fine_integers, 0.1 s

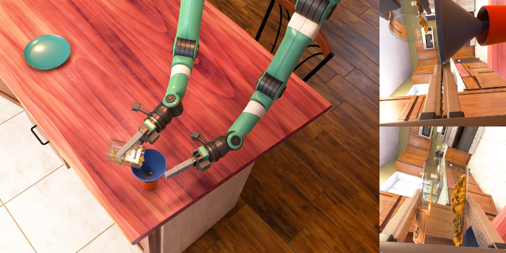R 618 -126 222, 98 -20 -6, -10 -19 -98, 68. L 570 17 159, 86 -51 0, 0 0 -100, 1. Base. Camera 1049 264 1355, -48 -19 -86, -47 88 6
61789,-12577,22232,-13168,13163,-14696,6779,57044,1691,15865,-9063,15974,-15942,134,0,0,0

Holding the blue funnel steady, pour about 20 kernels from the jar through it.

61491,-11576,23399,-13837,11421,-16743,5812,57053,1712,15882,-9064,15969,-15946,0,0,24,1
